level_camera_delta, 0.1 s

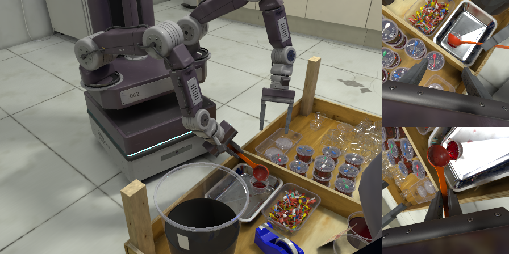R 139 754 981, 54 76 35, -67 64 -37, 13. L 276 700 1046, -13 89 -43, -96 0 29, 77. Camera 903, -2 55 84, 100 3 0

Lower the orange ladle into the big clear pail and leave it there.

R506493501512512502487 L500500500
